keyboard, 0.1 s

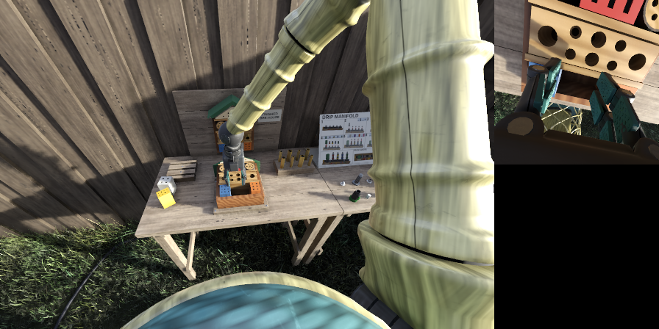R -51 536 498, 2 100 0, 100 -2 10, 53. Base. Camera 669, 0 67 74, 100 0 0

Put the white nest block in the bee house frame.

> a23 w2
